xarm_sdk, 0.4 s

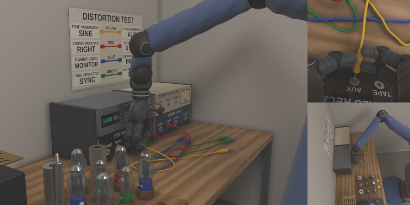R 807 -186 29, 1 0 -100, -35 94 0, 5, tips 0 -15 157, 15 12 159, -15 13 159. Base. Camera -6 528 403, 71 -68 -19, -69 -72 0
arm.set_servo_cartesian([807.4, -186.0, 29.3, -179.8, 0.5, -159.5])
arm.set_gripper_position(26)
arm.move_thumb(0.0, -14.6, 157.2)
arm.move_index(15.2, 12.2, 159.2)
arm.move_middle(-15.2, 12.8, 159.4)
base.move(0.0, 0.0, 0.0)

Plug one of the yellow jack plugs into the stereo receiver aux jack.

arm.set_servo_cartesian([812.0, -184.8, 29.8, -179.8, 0.6, -159.5])
arm.set_gripper_position(0)
arm.move_thumb(0.0, -2.0, 149.7)
arm.move_index(15.2, 0.7, 152.9)
arm.move_middle(-15.2, 1.3, 153.5)
base.move(0.1, 0.0, 0.0)
